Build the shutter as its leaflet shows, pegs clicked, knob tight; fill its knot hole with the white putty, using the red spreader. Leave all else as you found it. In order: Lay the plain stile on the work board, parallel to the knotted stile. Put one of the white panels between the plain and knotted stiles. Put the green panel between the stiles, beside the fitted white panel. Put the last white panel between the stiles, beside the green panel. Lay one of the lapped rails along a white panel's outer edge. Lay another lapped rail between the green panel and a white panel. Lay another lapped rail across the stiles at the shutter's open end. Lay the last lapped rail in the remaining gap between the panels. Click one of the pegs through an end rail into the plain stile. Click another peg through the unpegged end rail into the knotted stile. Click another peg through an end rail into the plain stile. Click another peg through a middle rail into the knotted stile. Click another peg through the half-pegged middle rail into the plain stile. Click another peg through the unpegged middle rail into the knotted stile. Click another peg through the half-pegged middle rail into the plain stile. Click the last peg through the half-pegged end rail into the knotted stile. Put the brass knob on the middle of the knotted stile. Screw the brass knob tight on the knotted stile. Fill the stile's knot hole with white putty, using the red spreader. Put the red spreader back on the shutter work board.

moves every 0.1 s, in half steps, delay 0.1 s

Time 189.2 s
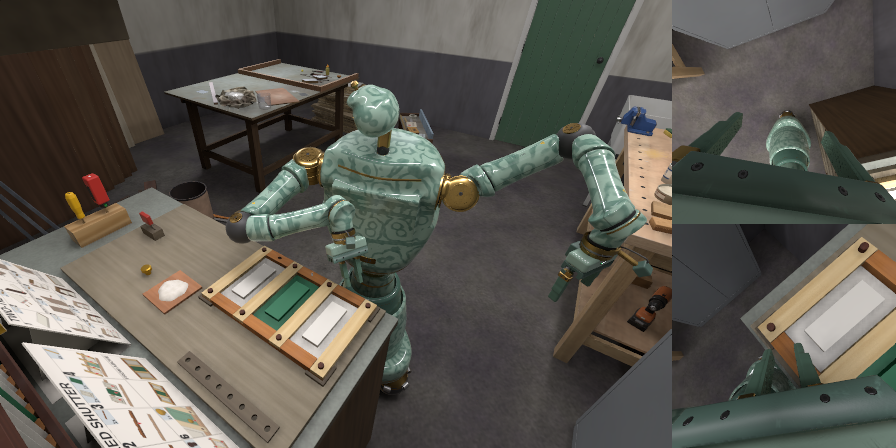C537 R515682420523587456411501455029e431650446 L645655391499600500410499457110e657586462

B478452500
B478451500
B478450499
B477450499
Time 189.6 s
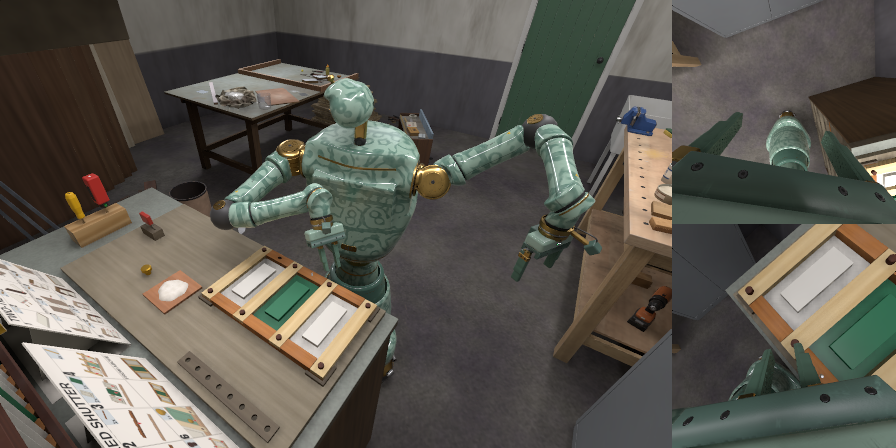C537 R496682439523587456411501455029e410650466 L626655410499600500410499457110e636586482

B478452500
B479454500
B480456500
B482459500
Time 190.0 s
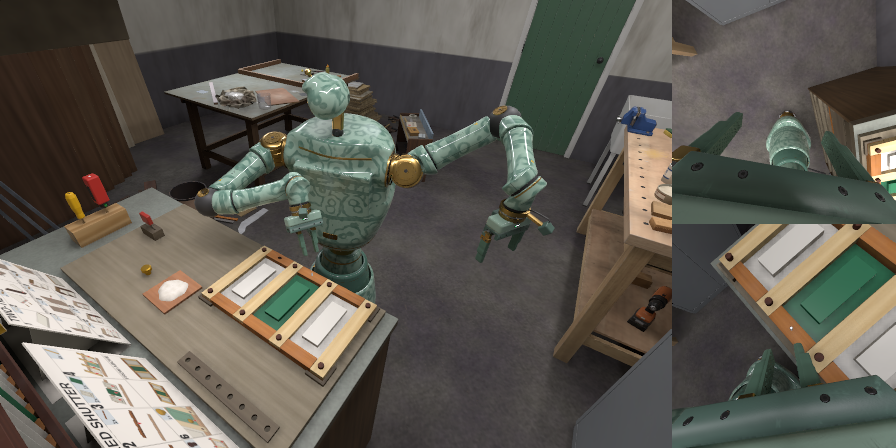C537 R479682455523587456411501455029e394650482 L609655426499600500410499457110e620586498

B484463500
B486470500
B488475500
B491481500
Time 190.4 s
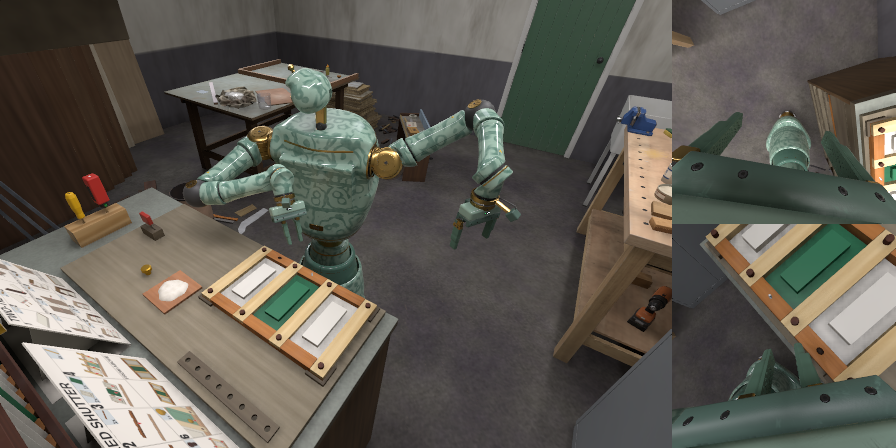C537 R468682465523587456411501455029e385650490 L598655436499600500410499457110e611586507

B495488500
B498494500
hold
hold
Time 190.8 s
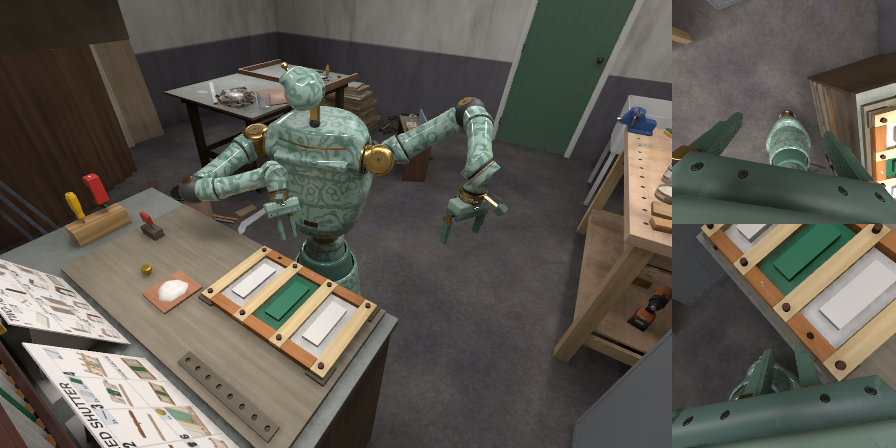C537 R463682470523587456411501455029e380650495 L593655441499600500410499457110e606586511

hold
hold
hold
hold
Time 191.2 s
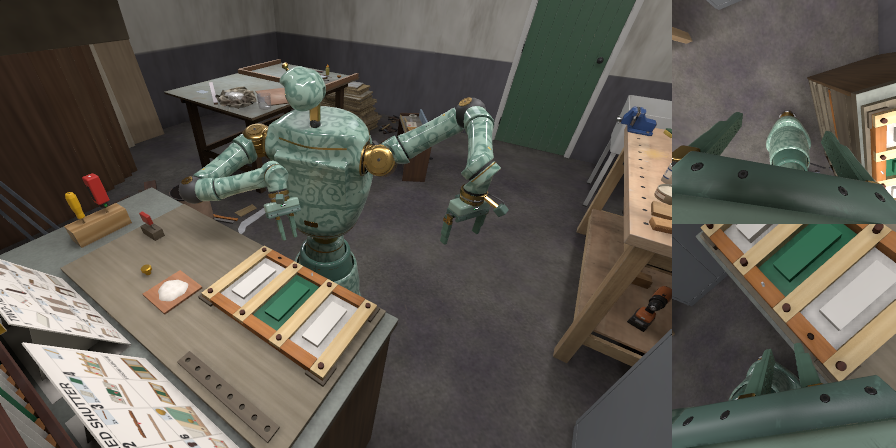C537 R463682470523587456411501455029e380650495 L593655441499600500410499457110e606586511

R487500498
R468500493500502500500
R443500487503506501500
R420500482505510503500
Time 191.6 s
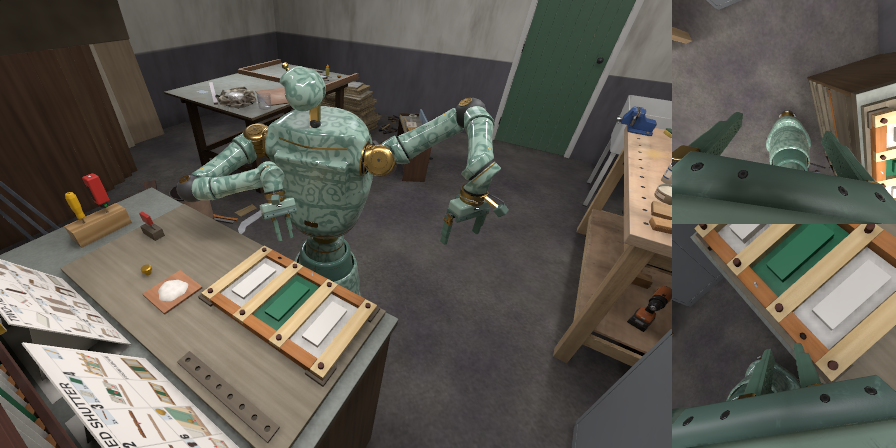C537 R456682468521587456410501457029e375650500 L593655441499600500410499457110e606586511

R405500478510516505500
R398500478513520506505
R396500477514522506500e453486557
R396502477514524504503
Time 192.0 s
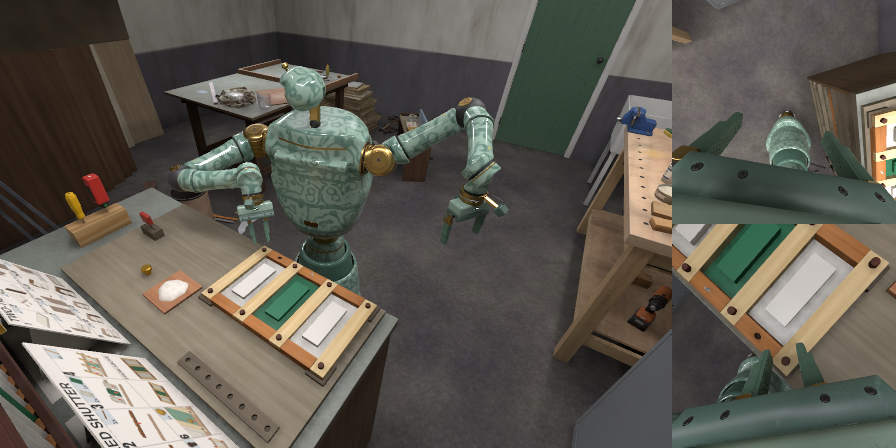C537 R437682464514591461405501468034e365647510 L593655441499600500410499457110e606587511

R398502478514524504500
R398500478514524504504
R398500478514524504500
R398500478516524503503
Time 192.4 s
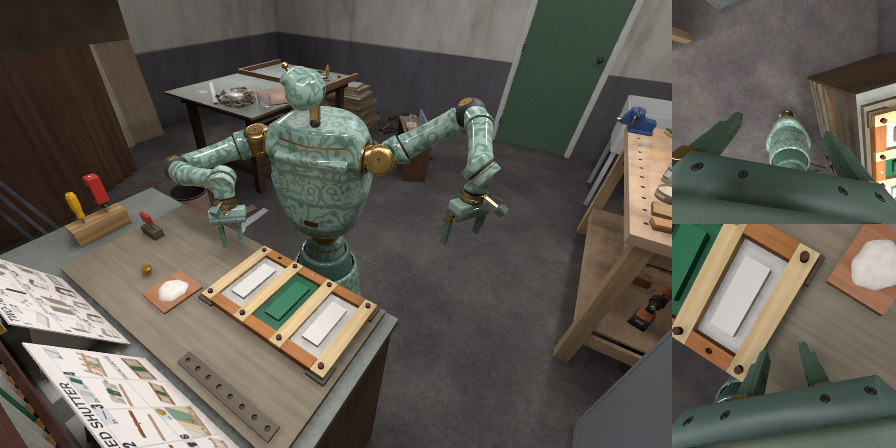C537 R414683459506595470401501486041e358644521 L593655441499600500410499457110e606586511

R399500480516522503500
R398500478515522501503
R401502479513524502500
R399502480513524502500
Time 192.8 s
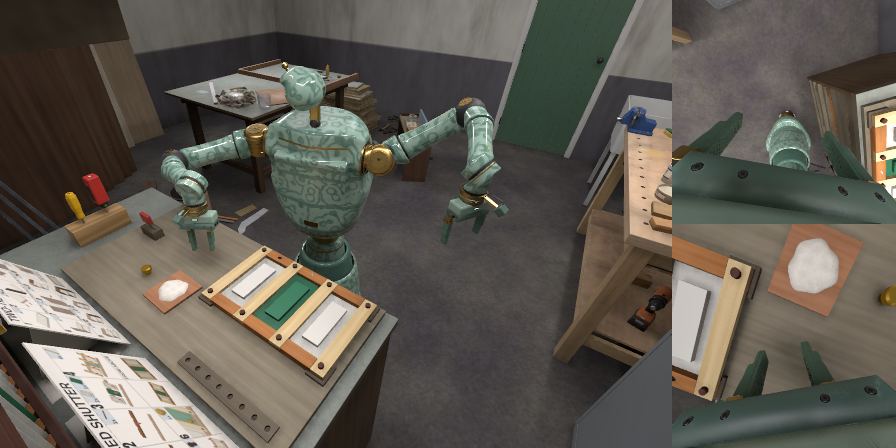C537 R389683454500598483400501505047e355640526 L593655441499600500410499457110e606586511

R401500479515524500500
R400500478515524500500
R400502478515522500500
R403504479512520498500
